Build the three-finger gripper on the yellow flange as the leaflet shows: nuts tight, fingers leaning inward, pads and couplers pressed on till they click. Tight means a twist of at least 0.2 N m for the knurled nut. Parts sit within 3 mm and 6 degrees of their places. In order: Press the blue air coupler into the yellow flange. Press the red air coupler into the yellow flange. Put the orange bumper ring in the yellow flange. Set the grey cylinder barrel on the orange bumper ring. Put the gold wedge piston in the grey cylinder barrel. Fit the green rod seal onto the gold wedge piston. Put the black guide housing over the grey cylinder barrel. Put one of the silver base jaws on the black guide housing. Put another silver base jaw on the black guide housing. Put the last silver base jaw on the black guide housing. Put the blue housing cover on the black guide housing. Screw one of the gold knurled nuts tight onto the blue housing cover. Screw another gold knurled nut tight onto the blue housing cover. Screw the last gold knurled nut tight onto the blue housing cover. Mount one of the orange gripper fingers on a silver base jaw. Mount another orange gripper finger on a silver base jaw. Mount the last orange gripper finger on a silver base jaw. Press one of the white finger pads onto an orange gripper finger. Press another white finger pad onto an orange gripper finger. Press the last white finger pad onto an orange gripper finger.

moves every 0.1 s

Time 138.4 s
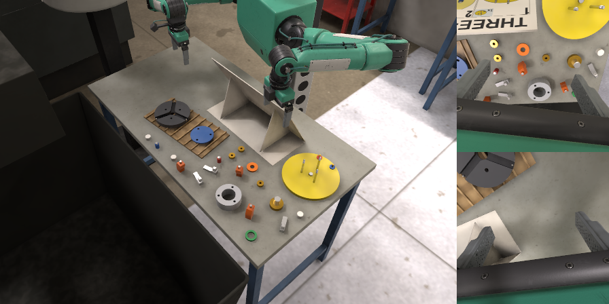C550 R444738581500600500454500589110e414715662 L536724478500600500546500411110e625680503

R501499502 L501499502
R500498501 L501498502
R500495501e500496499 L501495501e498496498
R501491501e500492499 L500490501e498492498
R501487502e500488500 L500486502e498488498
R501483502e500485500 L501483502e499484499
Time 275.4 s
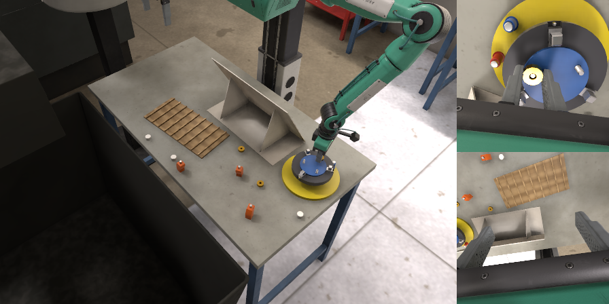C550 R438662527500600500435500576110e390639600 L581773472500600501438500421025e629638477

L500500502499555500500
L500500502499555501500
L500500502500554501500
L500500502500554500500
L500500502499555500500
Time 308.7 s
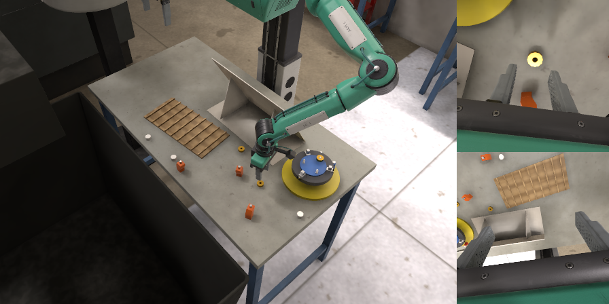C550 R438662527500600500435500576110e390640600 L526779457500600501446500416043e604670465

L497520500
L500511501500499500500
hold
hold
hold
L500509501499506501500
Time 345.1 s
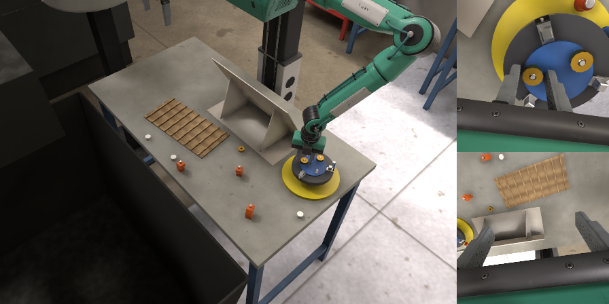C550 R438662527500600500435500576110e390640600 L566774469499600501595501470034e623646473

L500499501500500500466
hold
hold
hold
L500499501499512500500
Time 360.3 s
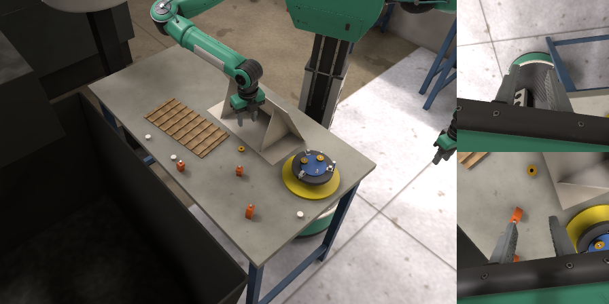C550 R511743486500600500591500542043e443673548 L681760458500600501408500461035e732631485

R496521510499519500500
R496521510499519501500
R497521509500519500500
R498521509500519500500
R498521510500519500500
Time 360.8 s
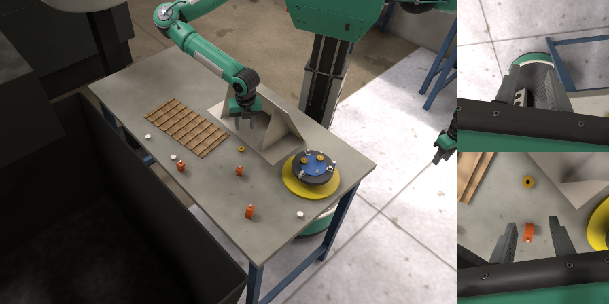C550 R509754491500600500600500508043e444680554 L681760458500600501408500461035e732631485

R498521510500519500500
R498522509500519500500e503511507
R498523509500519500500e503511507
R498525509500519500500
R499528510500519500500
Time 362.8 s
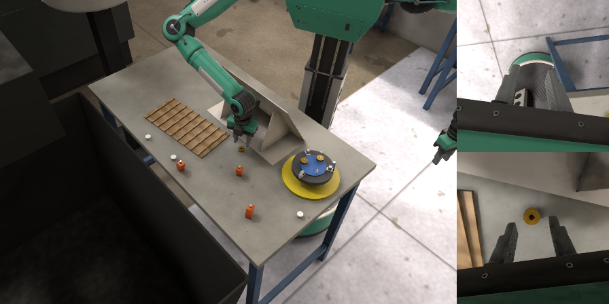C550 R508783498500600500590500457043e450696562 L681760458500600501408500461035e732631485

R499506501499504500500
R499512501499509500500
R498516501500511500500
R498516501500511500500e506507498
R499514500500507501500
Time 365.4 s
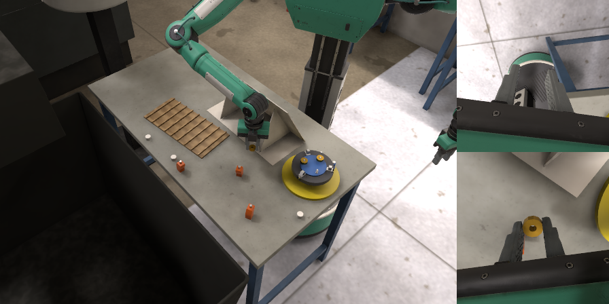C550 R518771480500600500600500491025e455691543 L681760458500600501408500461035e732631485

R514488481500481500500
R515489482500481500500
R515488482500481500500
R516489484500481499500
R518489484500481499500
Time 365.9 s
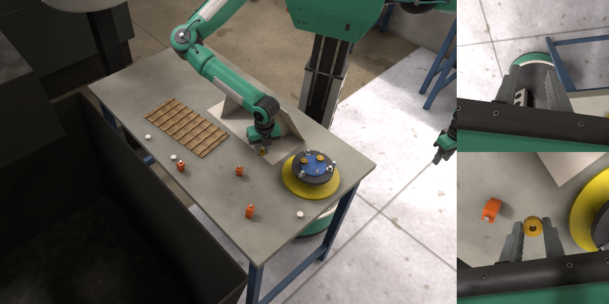C550 R526765469500600500596500527025e460688531 L681760458500600501408500461035e732631485

R519490486499481500500
R520490487499481500500
R521491489500481500500
R522491489500481500500
R524492491500481500500
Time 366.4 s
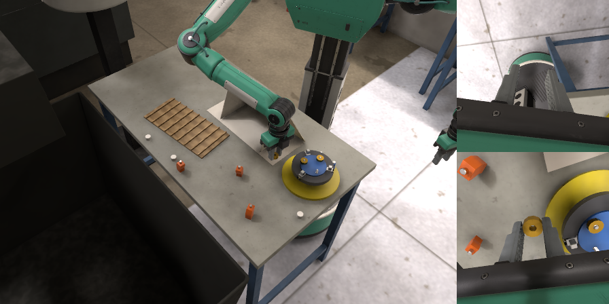C550 R538761462500600500581500559025e468685520 L681760458500600501408500461035e732631485

R524493493499481500500
R525494495499481499500
R525495496500481499500
R525495497500481500500
R526495498500481500500
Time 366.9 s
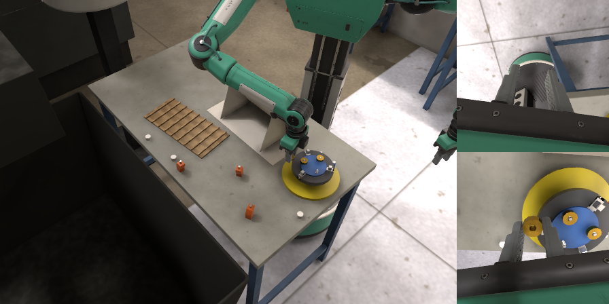C550 R551758458500600500555500583025e477683511 L681760458500600501408500461035e732631485

R527496499500481500500
R526498499500481500500
R527499499499481500500
R528501499499481499500
R530507498500483499500
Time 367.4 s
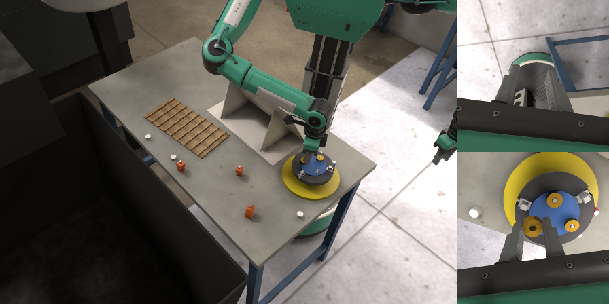C550 R566758457500600500523500597025e488682504 L681760458500600501408500461035e732631485

R531514498500487500500
R522518499499492500500
R509518501
R501511501
hold
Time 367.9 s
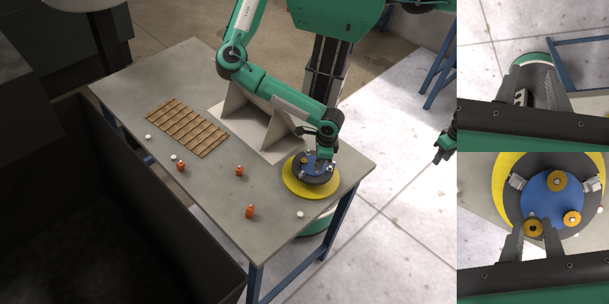C550 R575766456500600499509500600025e498686502 L682761458500600501408500461035e732631485

R498499501500500500500
hold
R500500501
R501504501
R501509500500500501500
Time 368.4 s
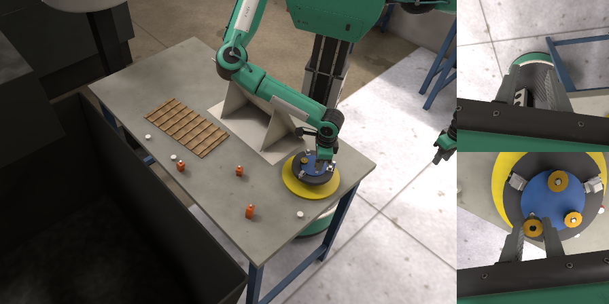C550 R575767456500600500509500600025e498686502 L681760458500600501408500461035e732631485

R500509500
R500506501
R499504502
R500504502
R500506501
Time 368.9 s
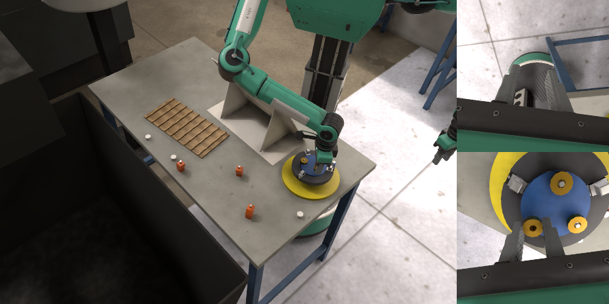C550 R575771455499600500509500600025e500688502 L681760458500600501408500461035e732631485

R500507501
R499505501
hold
hold
R499500501500521500500
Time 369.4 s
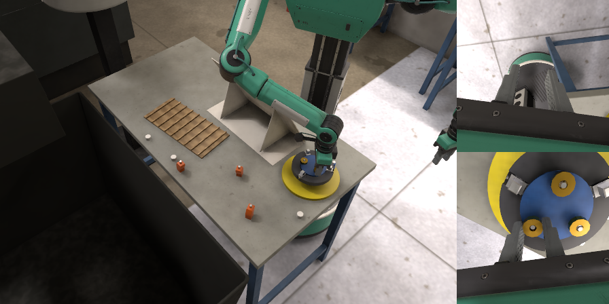C550 R576773455499600500509500600025e501689502 L681760458500600500408500461035e732631485

R499500501499542500500
R499500501499551500500
R499500501500551500500
R500500501500551500500
R500500500499552500500
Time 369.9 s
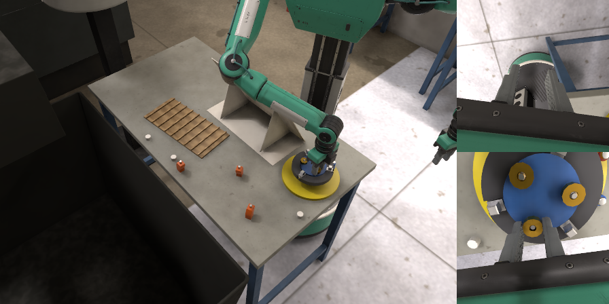C550 R575773455500600500581500558025e501696506 L681760458500600500408500461035e732631485

R500499500499552500500
R500499500500552500500
R500499500500552500500
R500499500499552500500
R500499500499551500500
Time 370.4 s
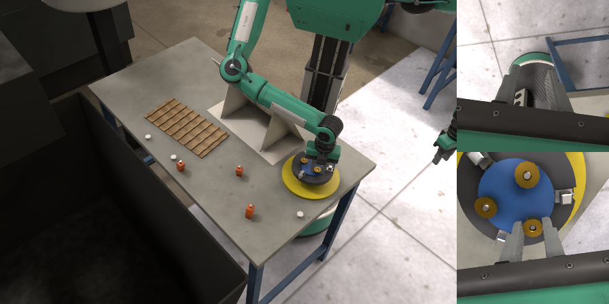C550 R575773455500600500595500468025e503704512 L681760458500600500408500461035e732631485

R500499500500548500500
R500499500500531500500
hold
hold
R500499500500501500500
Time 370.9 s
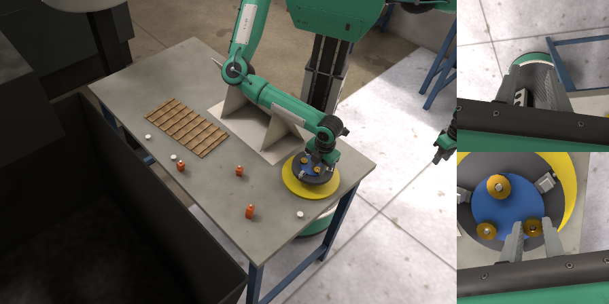C550 R575773455500600500571500429025e504708515 L681760458500600500408500461035e732631485

hold
hold
R500499500500500500514
R500499500500500500509
hold
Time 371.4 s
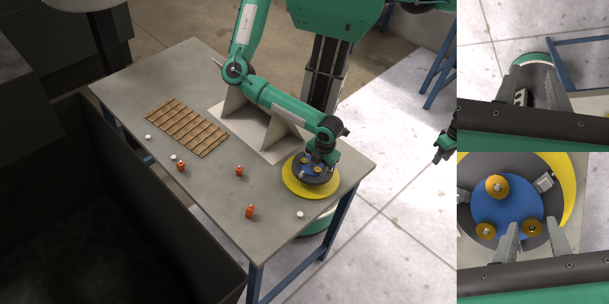C550 R575774455500600500570500429034e505708515 L681761458500600501408500461035e732631485

hold
R499499502500496500500
R499499503500478500500
R499499503500459500500
R499499502499449500500
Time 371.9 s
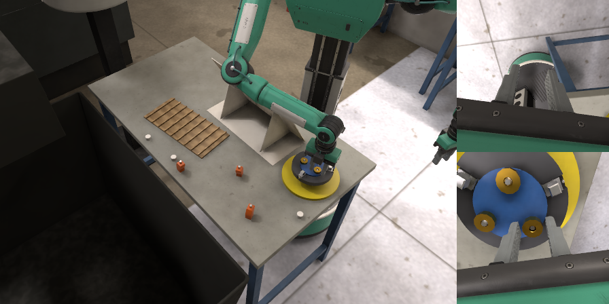C550 R575774456499600500589501454034e503705513 L681760458500600500408500461035e732631485

R499499501500447500500
R499499501500447500500
R500499501500447500500
R499499502500447499500
R499499502500447499500
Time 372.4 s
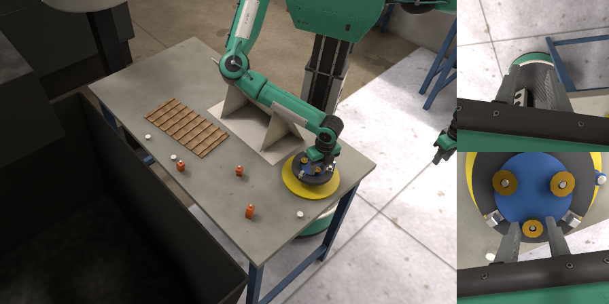C550 R575774455499600500588501548034e501696507 L681760458500600501408500461035e732631485

R499499502500447500500
R500498501500447500500
R500499501501447500500
R500499501500447500500
R499499501500447499500
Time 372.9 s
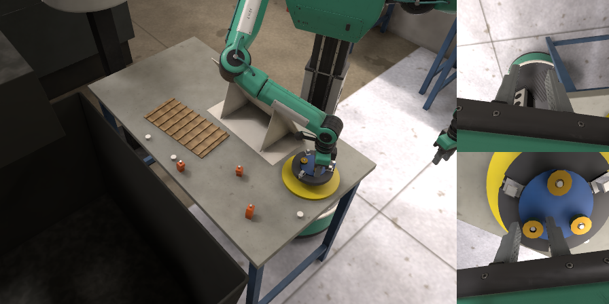C550 R575774455499600499509501600034e501688502 L681760458500600501408500461035e732631485

R499499502500447499500
R499499502500448500500
R500499502500447500500
R499499501501447500500
R499499501501447500500
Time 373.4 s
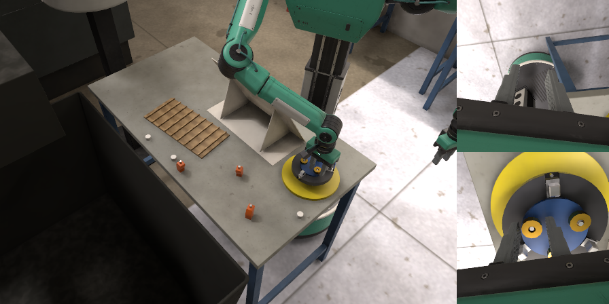C550 R575774456499600500422500563034e501681498 L681760458500600501408500461035e732631485

R499498501500447500500
R500499502500447500500
R499499501500447500500
R499499501500447500500
R499499501500447500500
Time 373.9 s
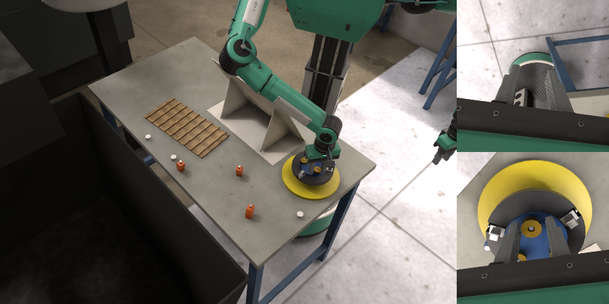C550 R575773455499600499405499470034e503675495 L681760458500600501408500461035e732631485

R500499502501451500500
R500499502501469500500
R499499501500488500500
hold
hold
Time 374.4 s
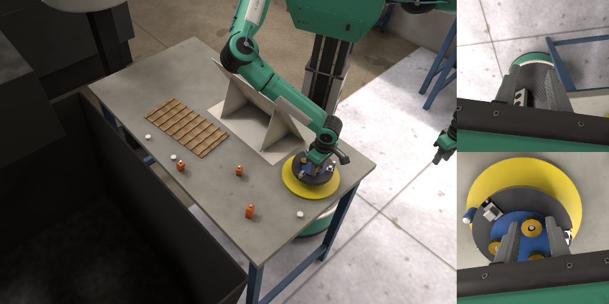C550 R575774455499600500429499429034e504673494 L681760458500600501408500461035e732631485

R500499502500501500466
hold
hold
hold
R500499500499504500500
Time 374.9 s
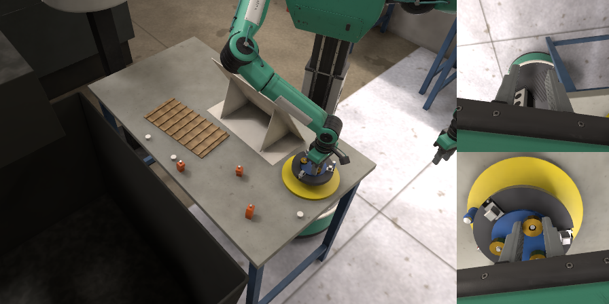C550 R575774456499600500429499430025e504673494 L681760458500600500408500461035e732631485

R500499500499523500500
R500499500499544500500
R499499500499554500500
R499499500499556500500
R499499500499557500500
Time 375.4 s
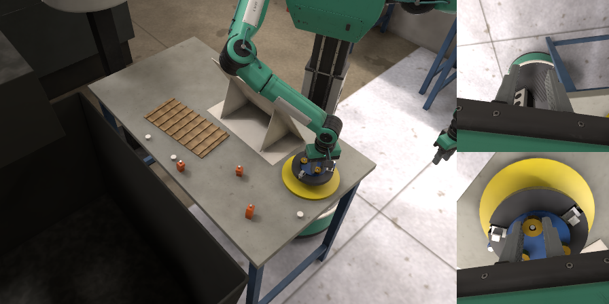C550 R576774456500600500400500495025e503676496 L682760458500600501408500461035e732631485

R499499500499557501500
R498498500499557501500
R498498500499557501500e499515507
R498498500500557501500
R498498500500557501500
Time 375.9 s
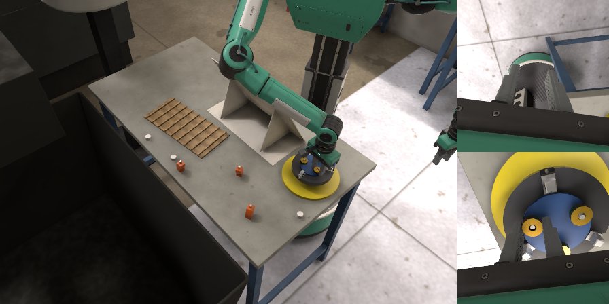C550 R576774456500600500445500584025e501683499 L682760458500600501408500461035e732631485

R497498500500557501500
R497498501500557501500
R497498501500556501500
R497498501500556501500
R498498502500557501500
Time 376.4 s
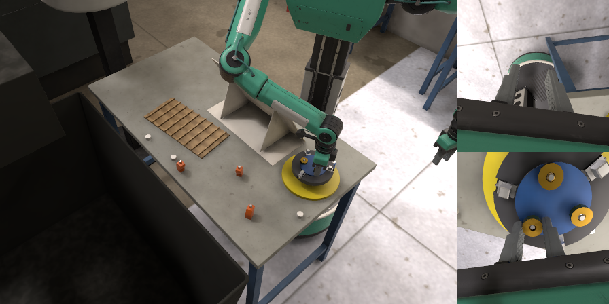C550 R576774455500600499544500590025e500691503 L682761458500600501408500461035e732631485

R498498502500557501500
R498498502500557501500
R498498503501557501500e506519511
R499498503501557500500
R499498503500557500500
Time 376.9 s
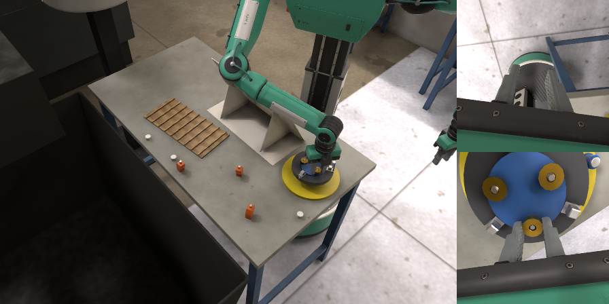C550 R575774455500600499600500508025e501700509 L681760458500600501408500461035e732631485

R500498503500556500500
R500498503501556500500
R501498502501557500500
R501497502500553500500
R501497502500533500500
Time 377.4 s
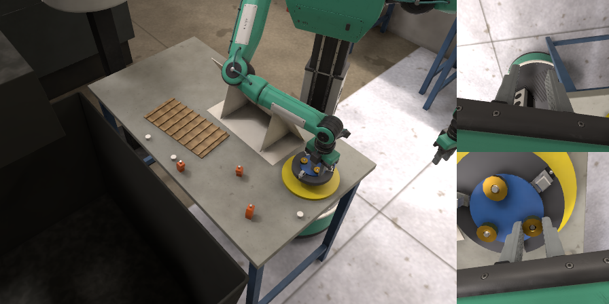C550 R575774455499600499559500419025e505709516 L681760458500600501408500461035e732631485

R502497502500513500500
hold
hold
R502497502500500500514
R502497502500500500509
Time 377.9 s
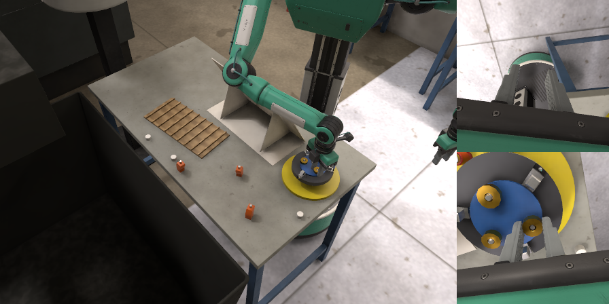C550 R575774455499600499549500413031e505710516 L681760458500600501408500461035e732631485

hold
hold
R499500501500496499500
R499500501500478499500
R499499501500459500500
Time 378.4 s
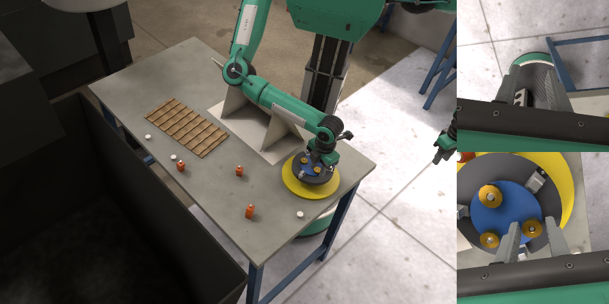C550 R576774455500600500560500420034e505709515 L681760458500600501408500461035e732631485

R499499501500449501500
R499499502500447500500
R499499502500447500500
R499499502500447500500
R499499502500447499500
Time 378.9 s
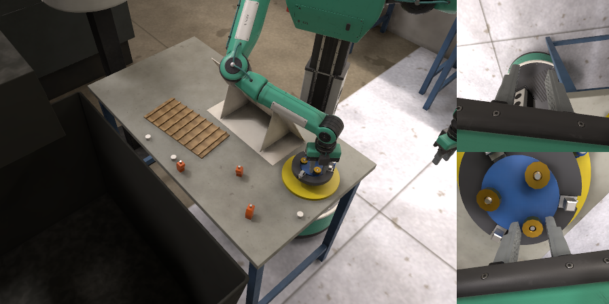C550 R575774455499600499600501504034e502699509 L681760458500600501408500461035e732631485

R499499502501447499500
R499499501500447500500
R500498501500447500500
R500498502500447500500
R500499502500447500500
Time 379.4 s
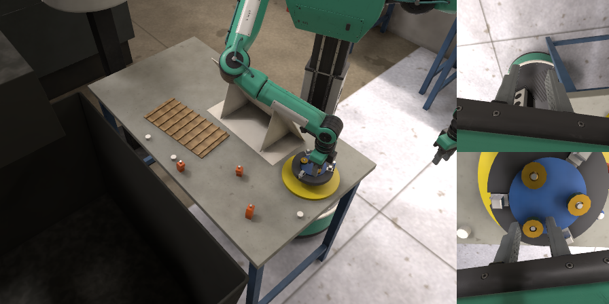C550 R575774455499600499552501585034e501691503 L681760458500600501408500461035e732631485

R499499501500447499500
R499499501501447500500
R499499502501447500500
R500499501500447500500
R500499501500447499500
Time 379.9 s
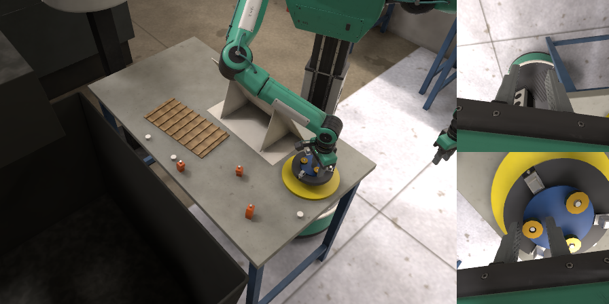C550 R575774455499600499458500591034e501683499 L681760458500600501408500461035e732631485

R499499501500447499500
R499499502500447500500
R499498502500447500500
R500499502501447500500
R499499501500447500500
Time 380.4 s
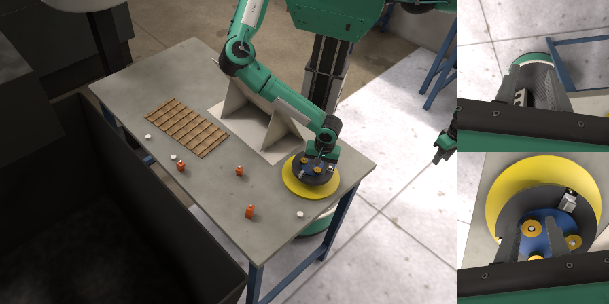C550 R575774455499600500401500515034e502677496 L681760458500600501408500461035e732631485

R499499501500447500500
R499499501500451500500
R500499501500469500500
hold
R499499502500498500500
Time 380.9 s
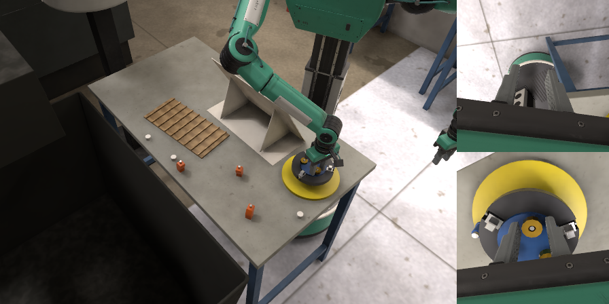C550 R575774455499600499413499450034e504674495 L681760458500600501408500461035e732631485

hold
hold
R500499501500500500466
hold
hold
hold
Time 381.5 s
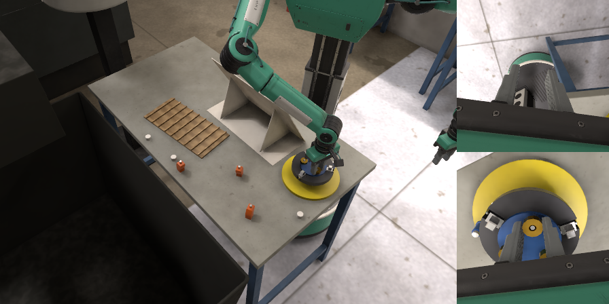C550 R576774456500600500413499450025e504674495 L681760458500600500408500461035e732631485

R499499500500504500500
R499499500500522500500
R499499500499542500500
R499499500499552501500
R499499500500554500500
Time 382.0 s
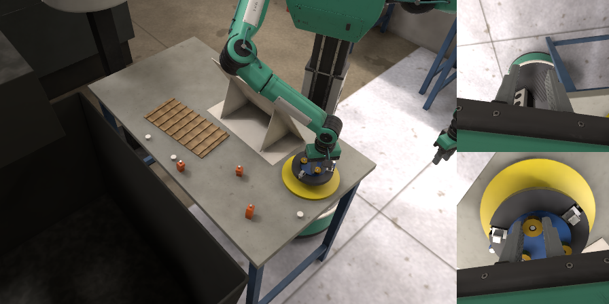C550 R576774456500600500400500498025e503676496 L681760458500600501408500461035e732631485

R499499500499554500500
R498499500499554501500e499514506
R498499500500554501500
R498499500500554501500
R498499500500553501500
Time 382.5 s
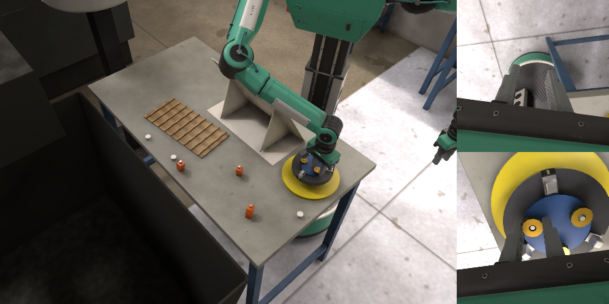C550 R576774456500600500443500582025e501683499 L682760458500600501408500461035e732631485

R498499501500553501500
R498499501500553501500
R498499501500554501500
R498499501500554501500
R498499501500553501500
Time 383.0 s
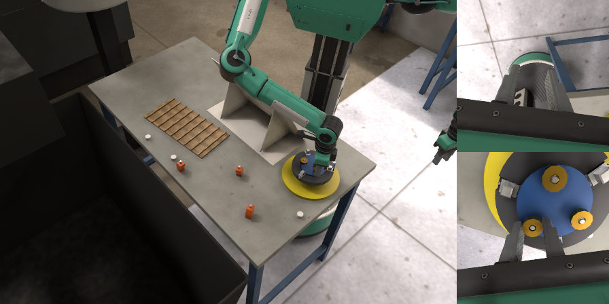C550 R576774455500600500537500593025e501689503 L681760458500600501408500461035e732631485

R498499502500553501500e503517509
R498498502500554501500
R499498502500554501500
R499498502500553500500
R499498502500553500500
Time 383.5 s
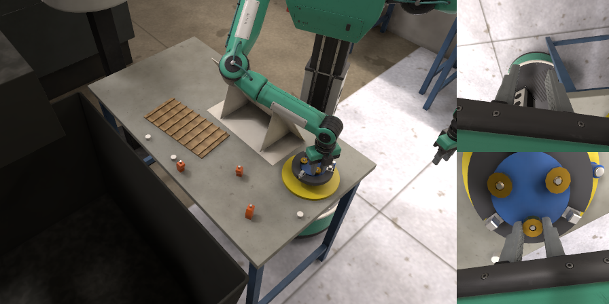C550 R575774455500600499598500521025e501698508 L681760458500600501408500461035e732631485

R499498502500553501500
R500498502500553500500
R500498502500553500500
R501498502500553500500
R501498502500549500500
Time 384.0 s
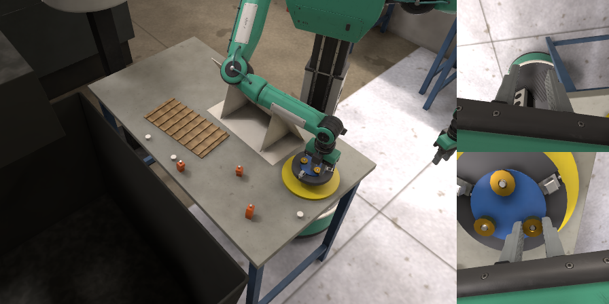C550 R575774455499600499571500430025e504707514 L681760458500600501408500461035e732631485

R501498501500531500500
R501498501500512500500
hold
hold
R501498501500499500515
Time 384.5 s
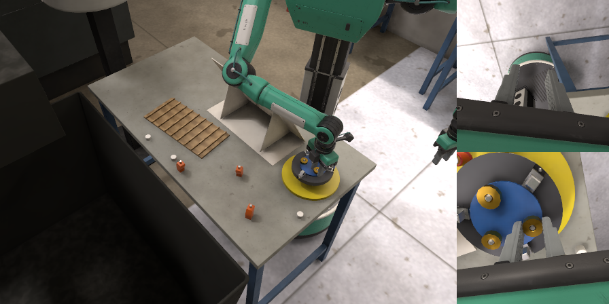C550 R575774455499600499549500413025e505709516 L681760458500600501408500461035e732631485

R501498501500499500509
hold
hold
R499499502500496500500
R499499502500478500500
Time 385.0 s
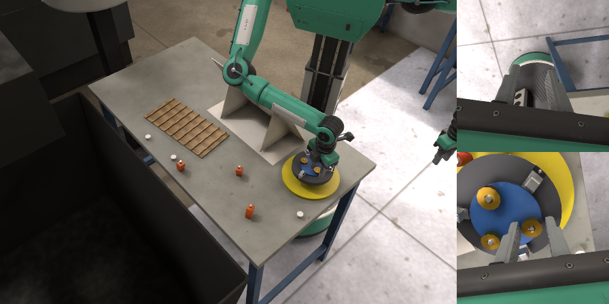C550 R575774455499600500551500414034e505709516 L681761458500600501408500461035e732631485

R499499501500459500500
R499499501500449500500
R500499501500447500500
R500499502500447499500
R499499502500447499500
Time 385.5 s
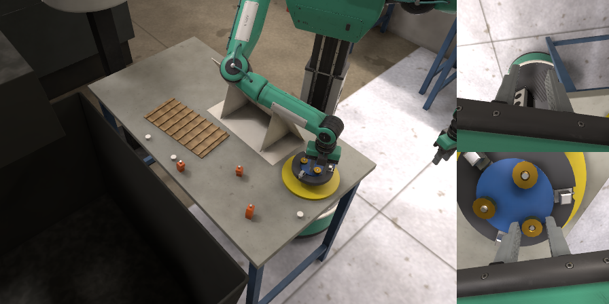C550 R575774455499600500599501485034e502700509 L681761458500600501408500461035e732631485

R499499502500447500500
R499499501500447500500
R500499501500447500500
R500499502500447500500
R500498502500447500500
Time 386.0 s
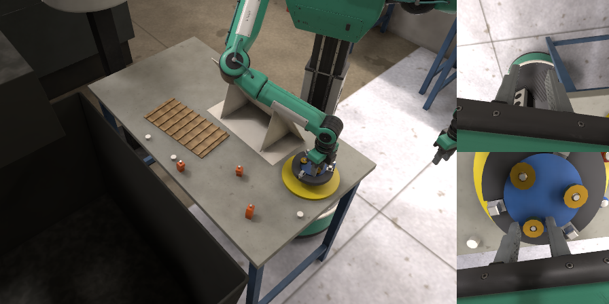C550 R575774455499600499567501574034e501692504 L681760458500600501408500461035e732631485

R499499502501447500500
R499499501501447499500
R499499501500447499500
R499499501500447500500
R499499502500447500500
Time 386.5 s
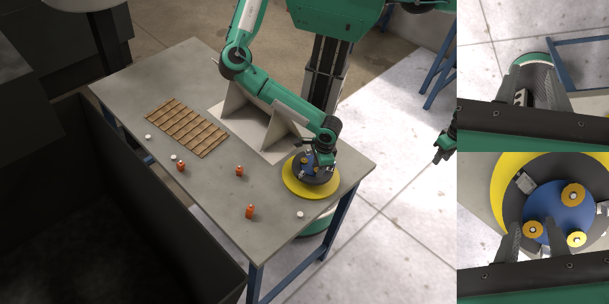C550 R575774455499600499476501597034e501684500 L681760458500600501408500461035e732631485

R499499502501447500500
R500499501500448500500
R500499501500447500500
R500499501500447500500
R499499502501447500500
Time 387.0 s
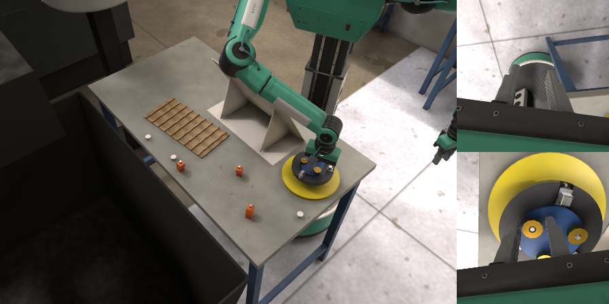C550 R575774455499600499406499534034e503678496 L681760458500600501408500461035e732631485

R499499501501447500500
R499499502501447499500
R499499502500451499500
R500498501500469500500
R500499501500488500500
